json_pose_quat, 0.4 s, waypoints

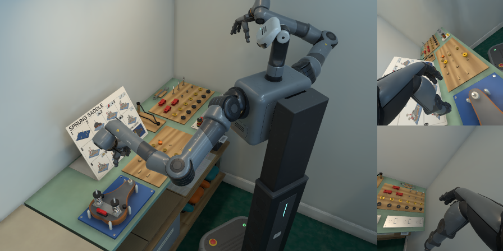R 550 -253 501, 0 0 -100, 100 0 0, 96, tips 17 -13 122, 29 106 123, 6 107 125, -18 107 121. L 346 546 168, 8 6 -99, -57 82 0, 63, tips 17 -8 124, 27 -87 125, 6 -87 124, -13 -40 67. Base. Camera -789 953 1287, 65 -44 -62, -54 -84 3
{"right": {"position": [0.550, -0.253, 0.501], "rotation": [0.000, -0.708, -0.707, 0.000], "gripper": 0.096, "thumb": [0.017, -0.013, 0.122], "index": [0.029, 0.106, 0.123], "middle": [0.006, 0.107, 0.125], "ring": [-0.018, 0.107, 0.121]}, "left": {"position": [0.346, 0.546, 0.168], "rotation": [0.049, -0.298, 0.953, 0.016], "gripper": 0.063, "thumb": [0.017, -0.008, 0.124], "index": [0.027, -0.087, 0.125], "middle": [0.006, -0.087, 0.124], "ring": [-0.013, -0.040, 0.067]}, "base": [0.000, 0.000, 0.000]}

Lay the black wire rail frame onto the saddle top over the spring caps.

{"right": {"position": [0.551, -0.253, 0.501]}, "left": {"position": [0.451, 0.444, 0.163], "rotation": [0.091, -0.283, 0.954, 0.026], "gripper": 0.062, "index": [0.027, -0.086, 0.125], "middle": [0.006, -0.086, 0.124]}}
